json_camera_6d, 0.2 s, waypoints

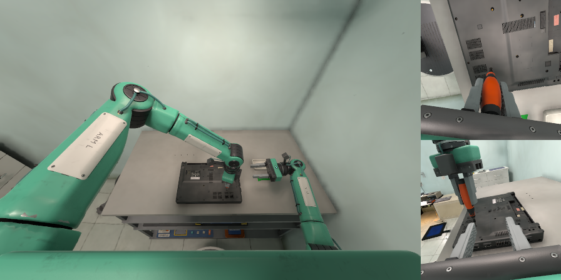R 227 162 730, -99 9 8, -1 -72 69, 50. L 88 203 683, 0 70 72, 35 -67 65, 26. Base. Head 0 46. Camera 757, 0 -69 -72
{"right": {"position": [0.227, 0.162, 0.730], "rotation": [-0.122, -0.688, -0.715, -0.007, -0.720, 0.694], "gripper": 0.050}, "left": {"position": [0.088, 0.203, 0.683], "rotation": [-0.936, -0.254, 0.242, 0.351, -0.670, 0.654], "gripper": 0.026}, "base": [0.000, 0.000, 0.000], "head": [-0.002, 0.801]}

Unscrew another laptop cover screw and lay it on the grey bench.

{"right": {"position": [0.226, 0.162, 0.730], "rotation": [-0.122, -0.688, -0.715, -0.007, -0.720, 0.694], "gripper": 0.050}, "left": {"position": [0.088, 0.203, 0.683], "rotation": [-0.636, -0.552, 0.539, 0.772, -0.456, 0.443], "gripper": 0.000}, "base": [0.000, 0.000, 0.000], "head": [-0.001, 0.801]}
